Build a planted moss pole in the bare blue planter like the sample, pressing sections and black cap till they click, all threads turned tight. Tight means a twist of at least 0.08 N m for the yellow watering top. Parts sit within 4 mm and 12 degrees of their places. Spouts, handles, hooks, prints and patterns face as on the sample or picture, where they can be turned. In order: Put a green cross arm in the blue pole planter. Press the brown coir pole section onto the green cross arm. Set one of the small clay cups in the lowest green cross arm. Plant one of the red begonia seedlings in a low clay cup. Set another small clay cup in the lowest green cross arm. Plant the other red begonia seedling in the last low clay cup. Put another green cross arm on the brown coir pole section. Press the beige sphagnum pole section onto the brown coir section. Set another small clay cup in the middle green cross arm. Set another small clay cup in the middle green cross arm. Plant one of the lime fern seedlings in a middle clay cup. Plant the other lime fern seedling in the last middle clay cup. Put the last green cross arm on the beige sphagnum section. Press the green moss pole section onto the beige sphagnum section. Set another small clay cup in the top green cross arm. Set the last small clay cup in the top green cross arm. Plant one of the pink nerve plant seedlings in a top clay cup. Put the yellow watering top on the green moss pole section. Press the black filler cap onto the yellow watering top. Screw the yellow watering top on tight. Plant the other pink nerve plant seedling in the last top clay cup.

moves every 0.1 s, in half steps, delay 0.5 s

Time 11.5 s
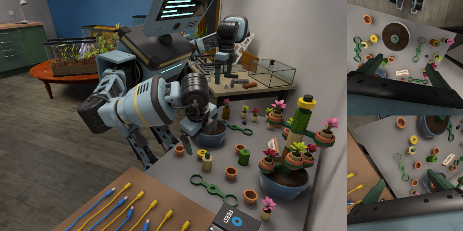C530 R523604388516593533570466562110e444578389 L557588484500600499559501581110e589545554

R525566512487496506500 L522528546500478500500
R527584511483496507460 L522540546500468500500
R526596506481496508460 L522546546500464500500
R526596506481494508460e528526505 L521548544500464500500
R526596506480494509471e526522506 L519550545501464502500
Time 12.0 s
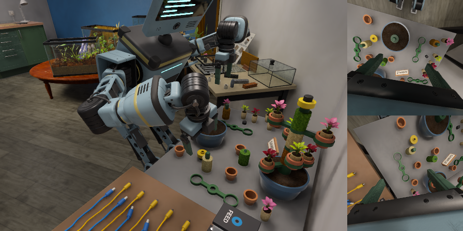C530 R523605388516593532570466563110e444579389 L558588485500600499558501582110e589545555

R525596507480494509500 L521548544500464500460
R523592506480494506500 L521548544500464500460e505520550
R523586506482496505500 L520550542500464500460e504518551
R518570505486496505500 L518548544502464499468
R512550504491498504500 L520548542502464499500
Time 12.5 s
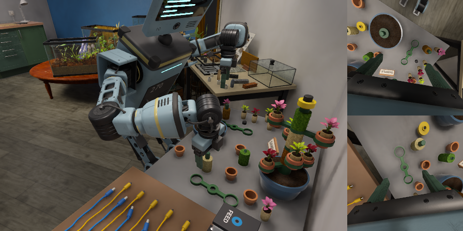C530 R530627391508598519569481570078e451585390 L563599498500600499533501595110e594551569

R507526500494500502500 L520550542500464500500
R503508501 L518550544500464500500
L520550542500464500500
L520550542500464500500
L520550542500464500500
